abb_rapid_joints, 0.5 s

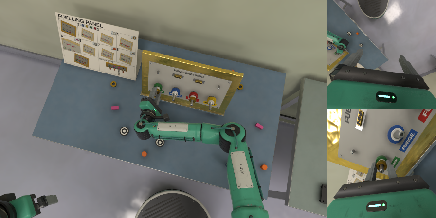R joints 60 26 -87 84 -7 -96 -19, 739 -237 182, 72 -63 -29, -55 -27 -79, 30. L joints 152 46 -117 107 134 -99 55, 440 238 634, 0 0 -100, 0 100 0, 110. Torso joints 808. Base. Camera 371 -102 1324, 24 -11 -97, -42 -91 0
T_ROB_R: MoveAbsJ [60.2,26.1,-87.0,83.6,-6.8,-96.1,-19.1], vmax, fine, tool0;
T_ROB_R: g_MoveTo 29.6;
T_ROB_L: MoveAbsJ [151.7,46.1,-116.5,107.0,134.3,-99.3,54.7], vmax, fine, tool0;
T_ROB_L: g_MoveTo 110.0;
Set_torso [807.7];
Set_base [0.0,0.0,0.0];

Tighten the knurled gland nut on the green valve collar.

T_ROB_R: MoveAbsJ [49.0,24.1,-70.2,83.6,-18.6,-92.5,31.4], vmax, fine, tool0;
T_ROB_R: g_MoveTo 0.0;
T_ROB_L: MoveAbsJ [151.6,46.1,-116.6,106.9,134.2,-99.3,54.6], vmax, fine, tool0;
Set_base [0.1,0.0,0.0];
